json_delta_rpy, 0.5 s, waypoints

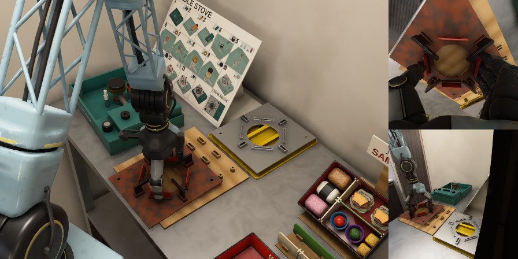R 530 72 46, 7 -3 -100, 90 44 5, 121, tips 0 -75 176, 30 68 178, 0 69 178, -30 68 178. Camera -116 -457 969, 61 41 -68, 56 -83 1

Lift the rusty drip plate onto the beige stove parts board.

{"arm": {"position": {"x": 0.0, "y": 0.0, "z": -0.3}, "rotation": {"roll": -0.1, "pitch": 0.2, "yaw": 0.0}, "grip": 0.82, "thumb": {"thumb_x": 0.0, "thumb_y": -1.0, "thumb_z": 0.0}, "index": {"index_x": 0.0, "index_y": 2.5, "index_z": -0.2}, "middle": {"middle_x": 0.0, "middle_y": 1.9, "middle_z": -0.2}, "ring": {"ring_x": 0.0, "ring_y": 1.9, "ring_z": -0.2}}}
